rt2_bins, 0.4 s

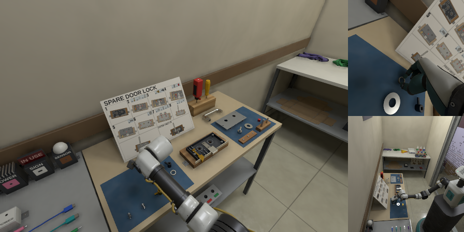R 631 -333 824, 0 0 -100, 97 -25 0, 3, tips 15 33 124, 16 60 125, 6 44 74, -10 40 66, -22 39 59. Base. Camera 234 -66 1452, 52 -59 -61, -76 -65 -3

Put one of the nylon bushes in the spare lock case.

0 128 128 126 128 128 128 248 128 130 128 129 126 128 128 128 128 128 128 128 128 128 128 128 128 128
